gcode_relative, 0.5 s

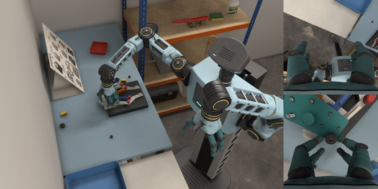R 380 -478 91, 8 1 -100, -17 99 0, 35, tips 19 -25 131, 19 25 131, -19 24 131, -19 -24 131. L 412 166 532, 0 0 -100, 0 -100 0, 112, tips 19 66 131, 19 -66 131, -19 -66 131, -19 66 131. Base. Camera 927 424 1375, -43 -48 -76, -76 65 2

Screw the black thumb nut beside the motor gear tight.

T1 G91 G1 X-15.8 Y10.7 Z0.1 A0.2 B-0.1 C62.5 S34.4
